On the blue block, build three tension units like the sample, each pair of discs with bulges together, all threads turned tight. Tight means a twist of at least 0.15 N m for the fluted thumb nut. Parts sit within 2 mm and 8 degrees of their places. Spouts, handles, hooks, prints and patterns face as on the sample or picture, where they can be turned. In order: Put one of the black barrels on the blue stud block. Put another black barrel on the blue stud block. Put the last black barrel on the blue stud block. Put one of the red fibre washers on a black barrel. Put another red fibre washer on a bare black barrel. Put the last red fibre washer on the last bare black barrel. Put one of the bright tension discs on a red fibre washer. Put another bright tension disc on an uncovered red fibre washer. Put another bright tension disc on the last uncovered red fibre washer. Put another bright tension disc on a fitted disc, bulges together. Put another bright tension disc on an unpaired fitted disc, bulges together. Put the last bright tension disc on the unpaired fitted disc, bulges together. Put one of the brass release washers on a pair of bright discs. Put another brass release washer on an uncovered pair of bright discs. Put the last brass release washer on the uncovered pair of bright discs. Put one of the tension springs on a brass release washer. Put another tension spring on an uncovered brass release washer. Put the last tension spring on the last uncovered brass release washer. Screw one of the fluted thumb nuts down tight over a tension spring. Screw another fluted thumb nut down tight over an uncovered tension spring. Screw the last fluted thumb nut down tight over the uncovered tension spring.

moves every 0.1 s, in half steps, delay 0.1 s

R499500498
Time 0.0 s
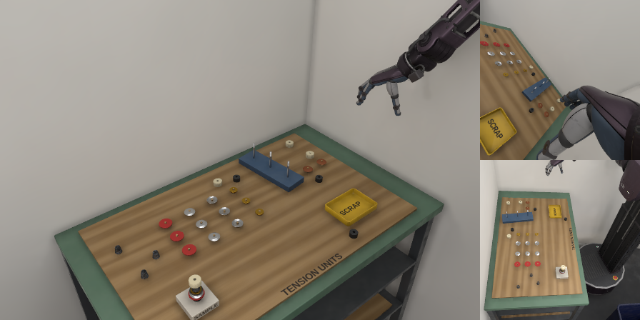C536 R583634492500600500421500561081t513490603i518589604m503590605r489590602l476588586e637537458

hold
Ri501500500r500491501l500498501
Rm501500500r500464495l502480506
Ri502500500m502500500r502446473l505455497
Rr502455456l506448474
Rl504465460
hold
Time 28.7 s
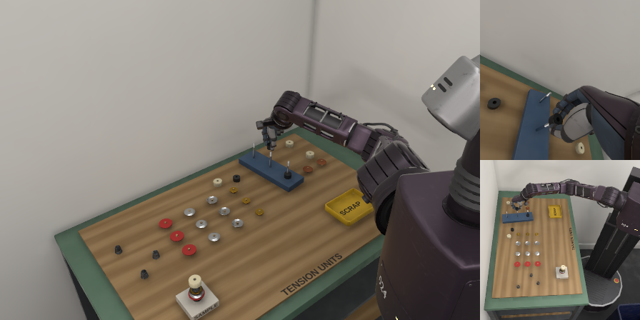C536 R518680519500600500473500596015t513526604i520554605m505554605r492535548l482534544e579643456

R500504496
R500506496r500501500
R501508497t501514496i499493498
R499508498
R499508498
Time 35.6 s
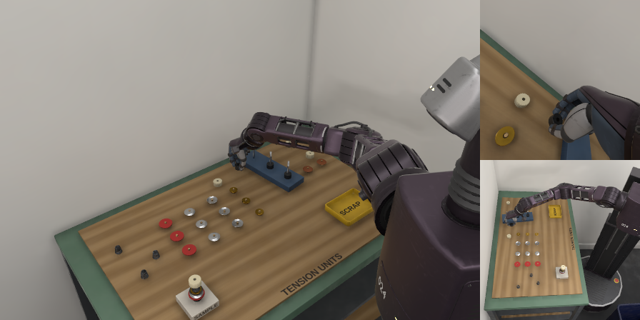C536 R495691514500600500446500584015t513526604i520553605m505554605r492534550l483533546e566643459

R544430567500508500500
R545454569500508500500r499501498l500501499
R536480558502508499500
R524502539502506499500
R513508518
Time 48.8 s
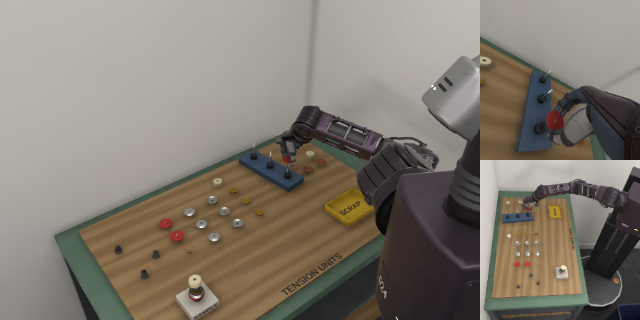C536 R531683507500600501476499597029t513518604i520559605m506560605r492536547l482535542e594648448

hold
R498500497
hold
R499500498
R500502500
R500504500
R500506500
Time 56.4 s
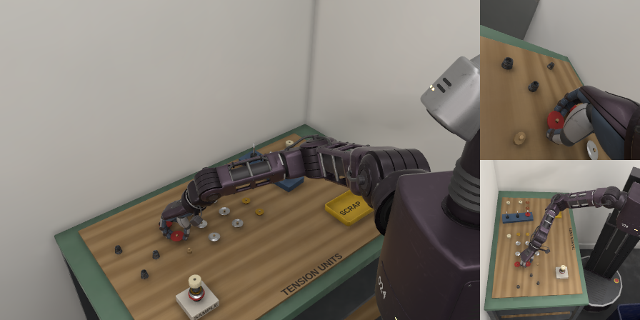C536 R454702450500600500404500529029t513519604i520560605m505560605r492534555l482533549e543647455

Ri499492498m500491497r500500498l501500498
R501494497r500500498
R501488497r500500498l500500498
R503478501500504500500
R505468504500510500500t501515497m500492498r500500498l500500498
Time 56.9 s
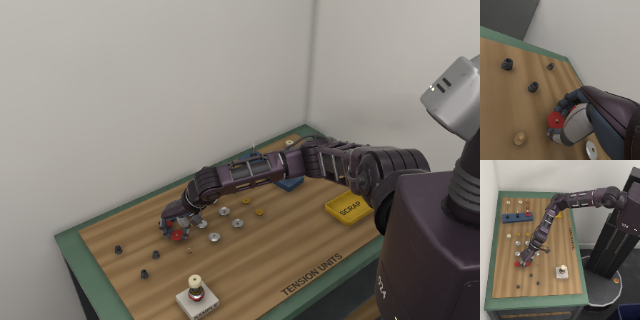C536 R454701450500600500404500529027t513519604i520558605m505560605r492533552l483533546e543646456

R519460519500518500500
R540460539500526500500
R560464559500530500500t500515496r500501498l500501499
R569470570500532500500e555446527
R571476574500534500500e563474515
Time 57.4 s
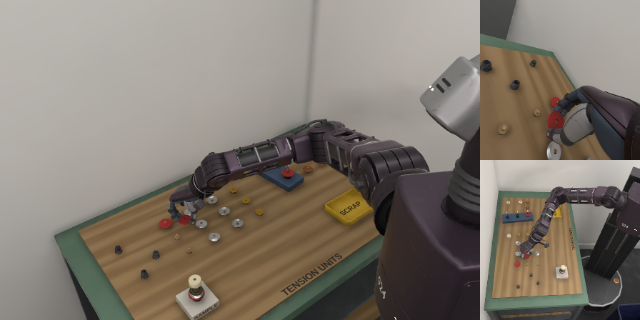C536 R461693458500600500411500545027t513519605i520558605m505559605r492533549l482533544e548637461

R572480575500534500500e568508500
R577480579502536499500r499501499l500501499
R577480579502536499500
R577482579502536499500
R575482580501534497500
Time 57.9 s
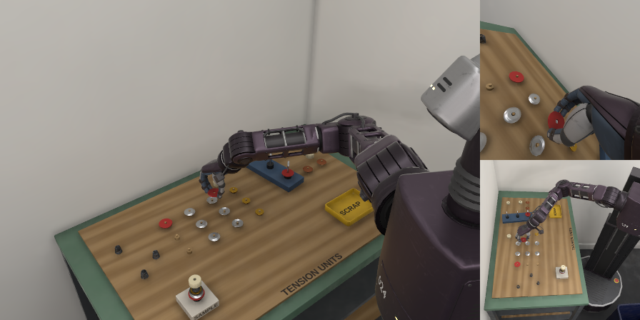C536 R480687477499600500428500569027t512519604i520558605m505560605r491535548l482535543e565638461

R575482580501534497500
R576482578502536499500e537506491
R576482578500536500500e534500493
R576482578500536500500
R573482577502534499500
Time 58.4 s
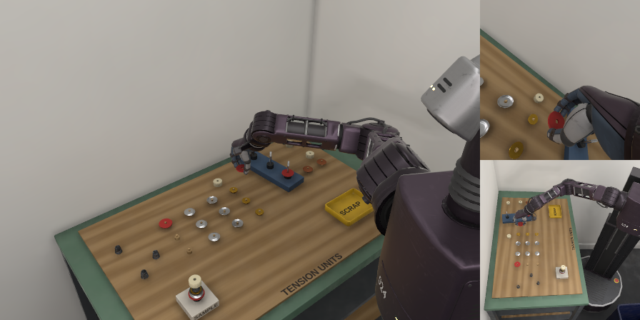C536 R498682498500600500452500588027t512519604i520558605m505560605r491535547l482535543e576640459

R573484577502534499500
R565492568502532499500
R556504557502530499500
R539516540502526499500
R520524521502522499500
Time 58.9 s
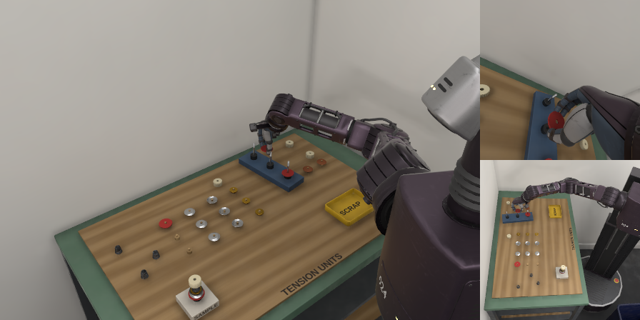C536 R516680516500600500478500598027t512519604i520558605m505560605r491535547l482535543e579641458

R503520505502514499500
R499510498
R498502497500502500500
hold
R499498498
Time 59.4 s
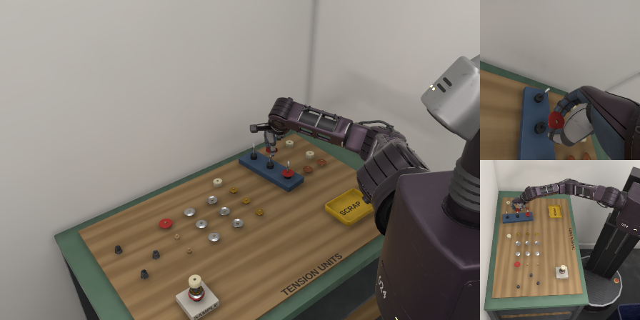C536 R518684519500600500489500599027t512519604i520558605m505560605r491535547l482535543e578642457

hold
R496500498
R494504499
R496506498
R498508497
R501510497
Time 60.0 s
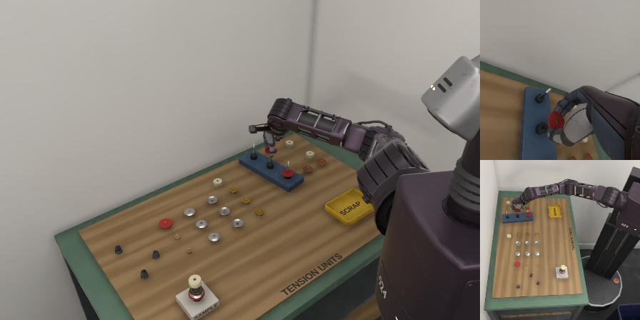C536 R518684519500600500489500599027t512519604i520558605m505560605r491535547l482535543e577642457

R499510498
R499506498
hold
hold
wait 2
R499510498e499494503
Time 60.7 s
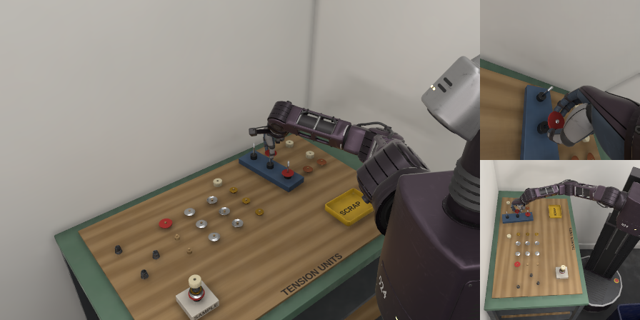C536 R518686519500600500489500599027t512519604i520558605m505560605r491535547l482535543e577643457

R499524498
R501534497
R501536497
R499532498
R499524498t501511498i500496499m500494498r500501500
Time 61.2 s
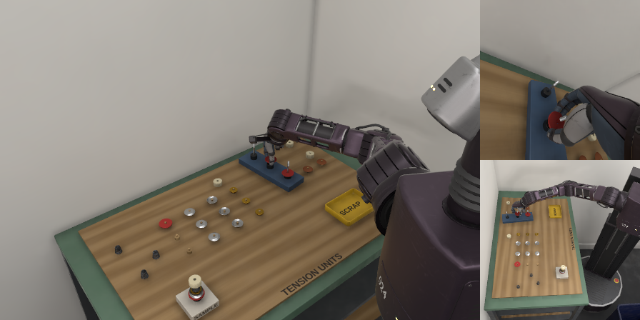C536 R518693519500600500489500599027t512519604i520558605m505560605r491535547l482535543e577644457

R501512497t500504500i500499500m500498500
Rt500499500i500501500m500501500r500499500
R499496498t500497500i500503500m500503500r500499500
R499492498t500495500i500505500m500505500
R498478497500496500500t500493500i500509500m500508500r500499503l500498502
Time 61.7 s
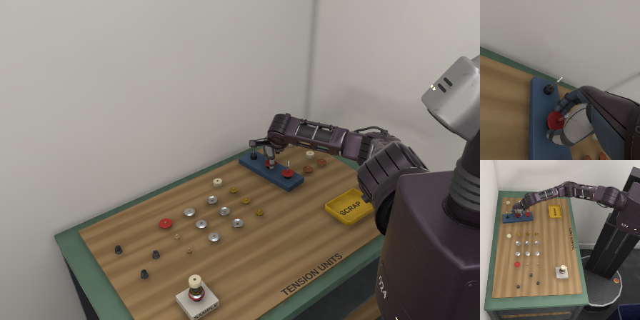C536 R518695520500600500489500599032t512516605i520560605m505562605r491535548l482535543e576645456

R498462497500492500500i500506500m500506500l501498503
R498438497500488500500t500497500m500503500r500501505l500499504
R497424495500488500500r500500505l500500502
R483432484500486500500l500500501
R467458473500484500500l500500501
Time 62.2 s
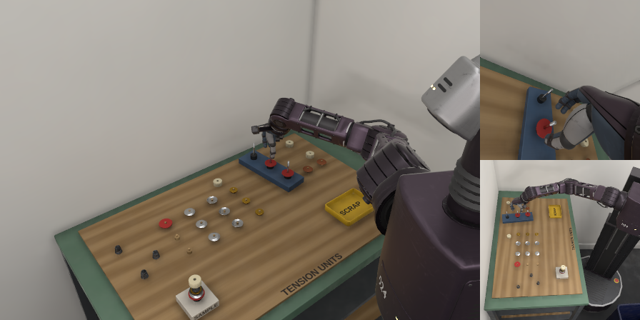C536 R517682519500600500481500598044t512511605i520567605m505568605r492534553l482533547e579641457

R444482455500480500500t501500500r500500502e486488508
R426502440500476500500l500500501e476490510
R414510433500474500500r500500501l500500501e467492511
R412514430500474500500l500500501e461492512
R411514428500474500500l500500501
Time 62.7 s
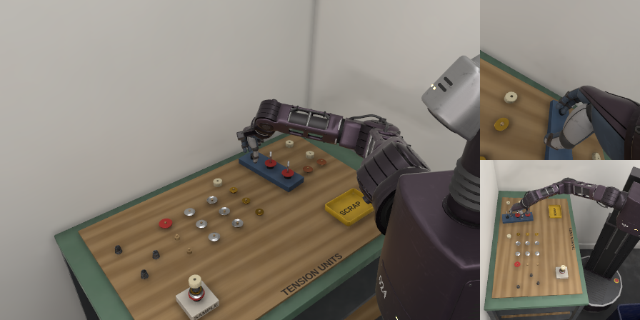C536 R501680506500600500463500593044t513511605i520567605m505568605r492534556l482533548e575639459

R411514428500474500500l501499502
R411512428500474500500l501500501
R409514429498472501500
R408514427498472501500e431460514
R412514430498474501500l500500501
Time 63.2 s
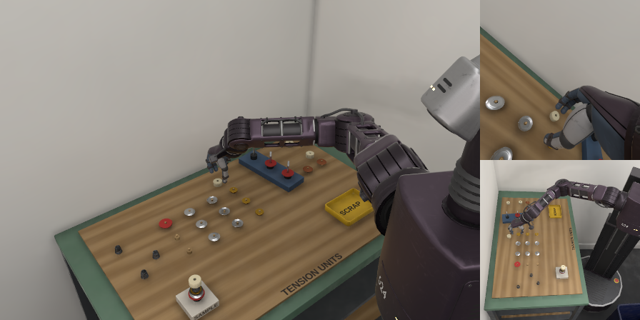C536 R479684488500600500442500582044t513511605i520567605m505568605r492534556l482533549e562635462

R423512437500476500500
R439508451500480500500e441472499
R445506456498484501500e458532486
R432510448498480501500e456578471
R421516436498476501500
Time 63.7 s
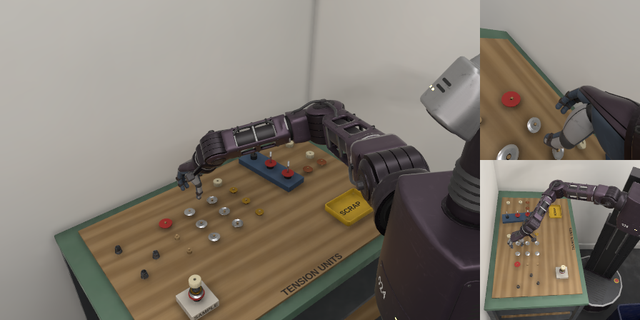C536 R461687475501600500428500570044t513511605i520567605m505568605r492534556l482533550e546628463

R421520436501474502500
R433526445501478502500
R459530464501482502500
R481526481499486503500
R497516495
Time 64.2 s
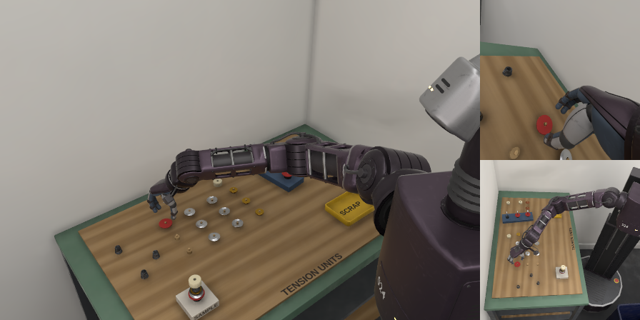C536 R445694462500600500416500555044t513511605i520567605m505568605r492534556l482533550e533644454

R502506499
R502500499500500500500
hold
hold
R502512499
R500526500
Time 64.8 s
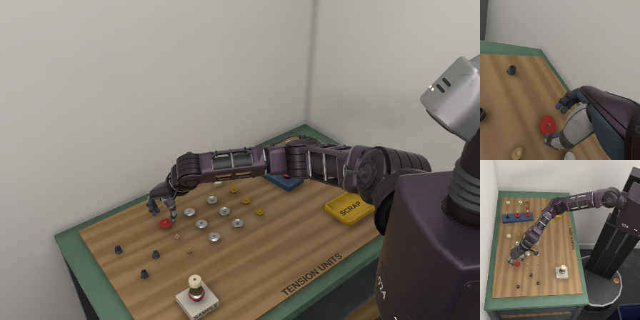C536 R445695462500600500415500553044t513511605i520567605m505568605r492534556l482533550e533645453

R501532497
R501526497t500505500i500495501m500495500
R501516497
Rt500505500i500495500m500495500
R501500497t500505500i500494500m500495500
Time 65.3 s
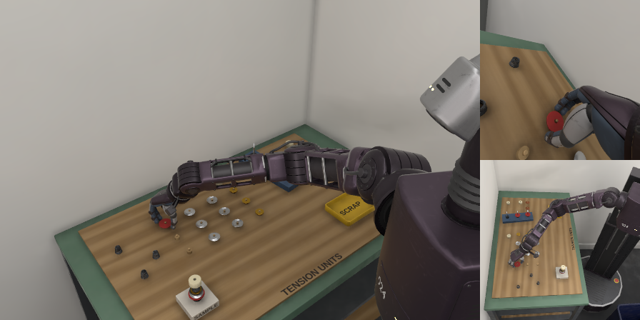C536 R445702462500600500415500553036t513514605i520563606m505564605r492534556l482533550e533648451

R502500499t500505500i500493500m500495500
Rt500505500m500495500
Rt500502499i499498499m500499499
Rt500508498i499496498m500497498r500500499l500500499
Rt501513497i499494498m500495498r500500497l500500498
Rt501516496i499492498m500493498l501500498
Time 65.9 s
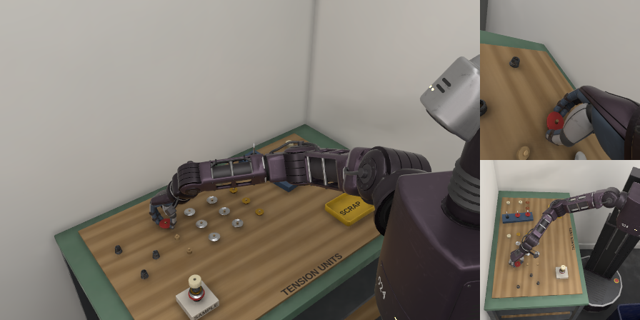C536 R445702462500600500415500553030t513517605i520559605m505560605r492534556l482533550e533649451

Rl501500498
Ri499492498m500493498r500500498l501500498
R502494499m500492498r500500498
R500488500r500500498l500500498
R504476502500502500500
